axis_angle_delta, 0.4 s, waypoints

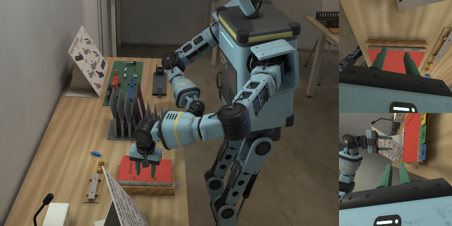R 326 166 916, 56 81 -16, 19 -32 -93, 18. L 478 360 906, -2 -15 -99, 94 -35 3, 45. Base. Camera 633 1624 1916, -16 -85 -51, -99 16 4

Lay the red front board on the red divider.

right position: 5.9 -9.7 9.0; rotation: -0.50 -0.42 0.76 26.4
left position: 0.0 0.0 0.0
base: 0.0 0.0 0.0
